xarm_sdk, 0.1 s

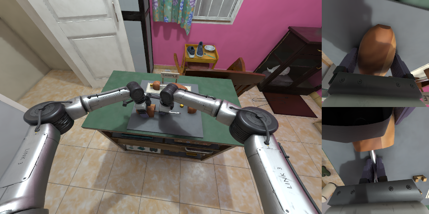R 578 43 40, 0 20 -98, 100 0 0, 11. L 583 140 31, 0 -24 -97, 100 0 0, 83. Camera 231 9 599, 56 7 -83, 12 -99 0
right.set_servo_cartesian([577.5, 43.3, 40.4, -179.9, -11.8, 90.1])
right.set_gripper_position(97)
left.set_servo_cartesian([583.1, 140.2, 31.1, -179.9, 14.1, 89.8])
left.set_gripper_position(749)

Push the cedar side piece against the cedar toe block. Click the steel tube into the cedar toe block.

right.set_servo_cartesian([577.3, 49.7, 40.0, -179.9, -11.7, 90.1])
right.set_gripper_position(0)
left.set_servo_cartesian([582.8, 140.2, 27.2, -180.0, 13.9, 89.7])
left.set_gripper_position(391)
